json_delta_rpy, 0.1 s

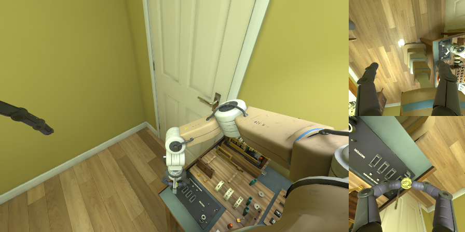R 346 -195 57, 0 0 -100, 57 82 0, 19, tips 0 -19 129, 0 16 130. L 401 161 530, 0 0 -100, 0 -100 0, 126, tips 0 75 146, 0 -74 147. Base. Head -30 40. Camera 90 -42 741, 66 -38 -65, -50 -87 0

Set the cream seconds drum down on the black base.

{"right": {"position": {"x": 0.9, "y": 0.9, "z": -6.3}, "grip": 0.03}}
